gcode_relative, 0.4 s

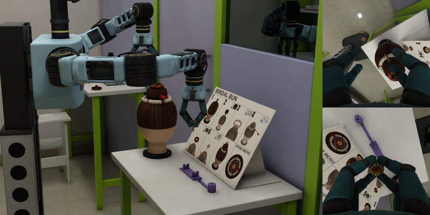R 504 -161 212, 0 0 -100, -97 25 0, 1, tips 20 -7 131, 19 10 131, -19 9 130, -19 -8 130. L 369 227 354, 0 -1 -100, 96 -28 0, 58, tips 19 37 131, 19 -37 131, -19 -37 131, -19 37 131. Base. Camera 178 -1694 665, 13 96 -25, 99 -14 0

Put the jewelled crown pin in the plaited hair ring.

T1 G91 G1 X-22.6 Y66.7 Z65.4 A-0.2 B-0.4 C1.0 S0.0
T2 G91 G1 X-18.9 Y54.9 Z4.0 A0.0 B0.0 C0.0 S58.0
